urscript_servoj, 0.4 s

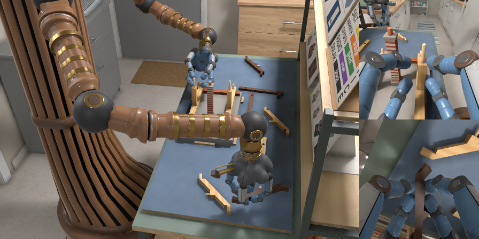R joints 60 68 -96 78 70 -79 -57, 722 -461 82, 1 2 -100, 20 98 2, 21, tips 0 -20 178, 22 2 178, 2 21 178, -19 -2 178. L joints 92 44 -120 111 116 -54 51, 468 49 168, 2 -98 -19, -67 -16 73, 40, tips 0 30 179, 30 0 179, 0 -30 179, -30 0 179. Torso joints 504. Base. Camera 759 -1334 1052, -21 76 -61, 97 22 -5
servoj([1.0419, 1.1865, -1.6671, 1.3618, 1.2278, -1.3866, -0.9998]) # right
rq_move(227) # right
set_thumb([0.000, -0.020, 0.178]) # right
set_index([0.022, 0.002, 0.178]) # right
set_middle([0.002, 0.021, 0.178]) # right
set_ring([-0.019, -0.002, 0.178]) # right
servoj([1.6010, 0.7695, -2.1029, 1.9399, 2.0298, -0.9450, 0.8855]) # left
rq_move(202) # left
set_thumb([0.000, 0.030, 0.179]) # left
set_index([0.030, 0.000, 0.179]) # left
set_middle([0.000, -0.030, 0.179]) # left
set_ring([-0.030, 0.000, 0.179]) # left
set_torso([0.504])
set_base([0.000, 0.000, 0.0000])

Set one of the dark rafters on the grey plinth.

servoj([1.1543, 1.1859, -1.5979, 1.6392, 1.3030, -1.4637, -0.7371]) # right
rq_move(246) # right
set_thumb([0.000, -0.014, 0.175]) # right
set_index([0.013, -0.005, 0.173]) # right
set_middle([-0.003, 0.014, 0.175]) # right
set_ring([-0.013, 0.003, 0.175]) # right
servoj([1.3068, 0.9087, -1.8746, 2.0118, 2.0323, -0.8905, 1.4650]) # left
set_thumb([0.000, 0.031, 0.179]) # left
set_index([0.031, 0.000, 0.179]) # left
set_base([0.000, 0.000, 0.0001])
